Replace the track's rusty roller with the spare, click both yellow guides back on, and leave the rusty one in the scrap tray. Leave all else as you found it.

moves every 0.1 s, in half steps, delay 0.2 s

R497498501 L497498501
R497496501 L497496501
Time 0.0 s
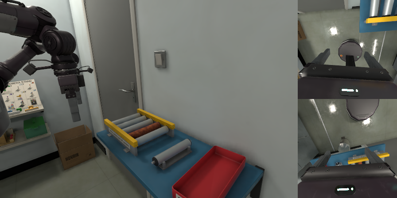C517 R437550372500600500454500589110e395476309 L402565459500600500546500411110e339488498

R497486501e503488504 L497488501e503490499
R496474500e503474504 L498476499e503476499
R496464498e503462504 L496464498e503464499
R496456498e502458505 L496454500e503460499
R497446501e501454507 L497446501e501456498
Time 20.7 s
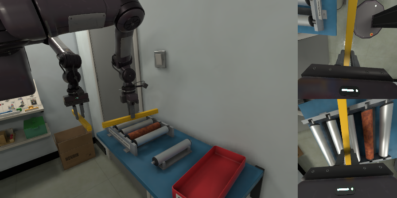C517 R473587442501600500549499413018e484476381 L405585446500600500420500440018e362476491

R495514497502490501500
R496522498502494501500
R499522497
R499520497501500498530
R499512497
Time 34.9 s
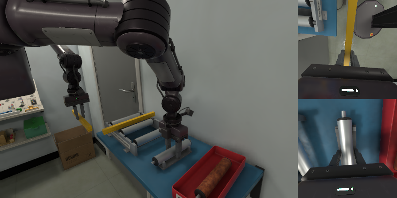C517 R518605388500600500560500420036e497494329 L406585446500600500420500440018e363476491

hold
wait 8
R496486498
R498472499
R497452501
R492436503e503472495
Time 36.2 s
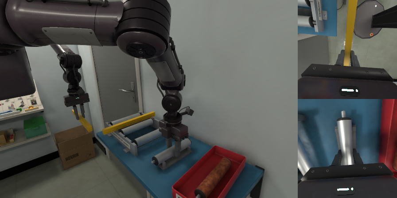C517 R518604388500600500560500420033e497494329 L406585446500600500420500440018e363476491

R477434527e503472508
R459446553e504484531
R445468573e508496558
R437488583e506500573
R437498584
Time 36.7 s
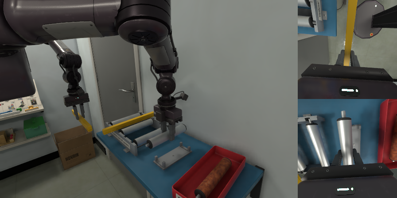C517 R512589395500600500560500420033e497488329 L406585446500600500420500440018e362476491

R437498584
R437496580
R440496577
R450508562
R464520544
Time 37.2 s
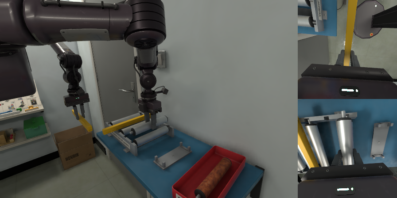C517 R495589419500600500560500420033e497490349 L406585446500600500420500440018e363476491

R482522522
R494518504
R499508497
hold
hold
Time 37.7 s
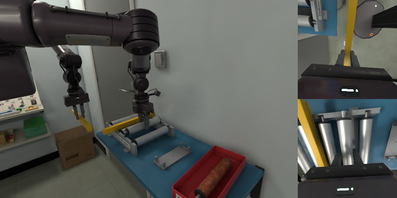C517 R489595427500600500560500420033e494494360 L406585446500600500420500440018e363476491

R496498498
hold
R498506499
R499514497
R499520497
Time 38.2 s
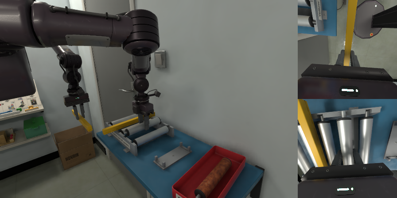C517 R489595427500600500560500420033e494494360 L406585446500600500420500440018e363476491

R498520499
R496520498
R497516496
R499508497
hold
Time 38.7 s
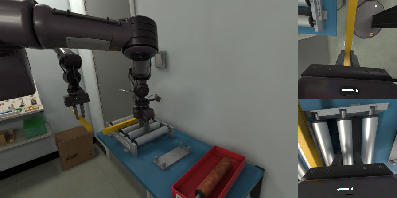C517 R489602427500600500560500420033e493497361 L406585446500600500420500440018e363476491

hold
hold
R498502499500500500513
hold
hold
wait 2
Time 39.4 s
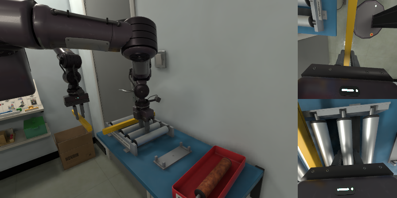C517 R489602427500600500560500420035e493498362 L406585446500600500420500440018e363476491

R497498496
R497494496
R499486497
R498470499
R498452499e505472496
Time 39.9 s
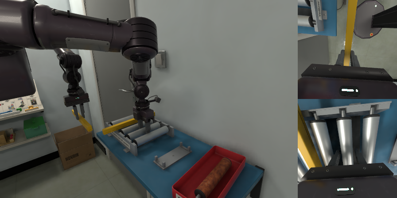C517 R489602427500600500560500420046e493498361 L406585446500600500420500440018e363476491

R494436504501500498494e504462500
R483424511
R466436527
R444466548e482478558
R438490556e472482571
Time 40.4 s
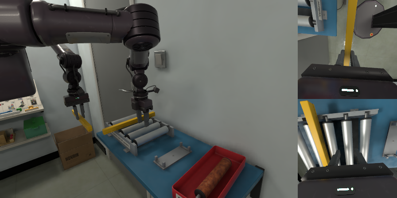C517 R487588428501600501560500420046e494490360 L406585446500600500420500440018e363476491

R445498550
R458498537
R474498520
R486498506
hold
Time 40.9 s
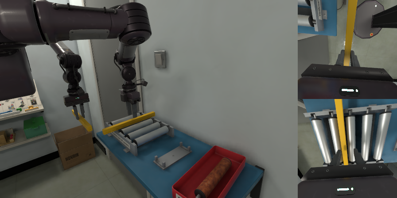C517 R474584441501600500560500420040e489487374 L406585446500600500420500440018e363476491

hold
hold
hold
R498498499
R498500499
R497506496
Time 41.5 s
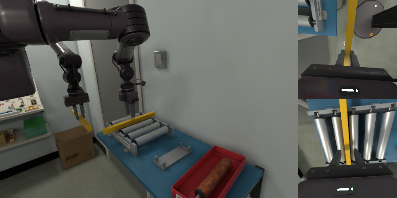C517 R472584442500600500560500420040e488487375 L406585446500600500420500440018e363476491

R497516496
R497526496
R497532496499500502500
R497528496
R499520497
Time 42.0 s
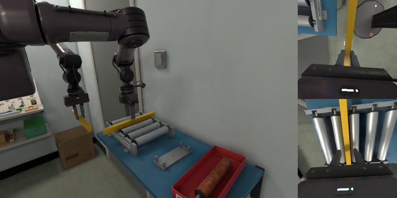C517 R472588442500600500560500420040e487489376 L406585446500600500420500440018e363476491

R499510497
hold
hold
R499498497501500498460
hold
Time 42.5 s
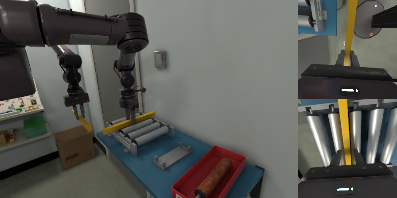C517 R471593442500600500560500420040e487492377 L406585446500600500420500440018e363476491

hold
hold
hold
hold
hold
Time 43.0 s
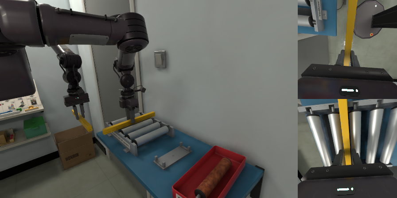C517 R471593442500600500560500420022e487492377 L406585446500600500420500440018e363476491

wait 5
R500500496
hold
hold
hold
R499490497
R501480498500502500500
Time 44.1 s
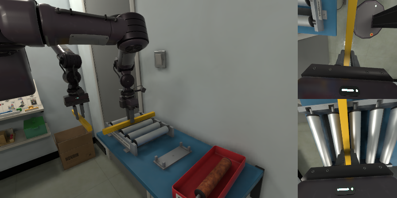C517 R472593442500600500560500420018e487492377 L406585446500600500420500440018e363476491

R503468499500508500500
R505466498500516500500
R509478500500526500500
R513492502500532500500
R515498501500536500500e497500505
